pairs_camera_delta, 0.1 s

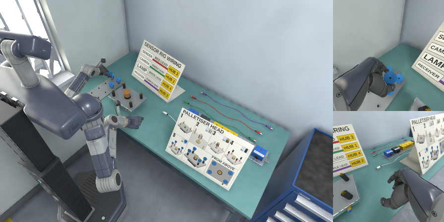R -189 49 1354, -5 1 100, 100 4 5, 32, tips 15 14 124, 16 79 125, 6 43 74, -10 40 66, -21 39 60. L -412 -264 1585, 50 36 79, 40 71 -58, 19, tips 15 -23 124, 14 -70 125, 6 -45 63, -10 -42 56, -22 -42 51. Base. Camera 1176, 4 -65 -76

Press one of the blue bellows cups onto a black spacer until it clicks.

R: position x=+0 y=+0 z=+0 grip=-1 thumb thumb_x=+1 thumb_y=-1 thumb_z=+0 index index_x=+0 index_y=+0 index_z=+0 middle middle_x=+0 middle_y=+0 middle_z=+0 ring ring_x=+0 ring_y=+0 ring_z=-1 little little_x=+0 little_y=+0 little_z=+0 | L: position x=+40 y=+10 z=-29 rotation rx=-0.6 ry=+1.3 rz=+1.5 grip=-16 thumb thumb_x=+3 thumb_y=-39 thumb_z=-16 index index_x=+7 index_y=+37 index_z=-16 middle middle_x=+0 middle_y=+1 middle_z=+1 ring ring_x=+0 ring_y=-2 ring_z=-1 little little_x=+1 little_y=+1 little_z=+1 | base forward=+0 left=+0 turn_left=+0.0
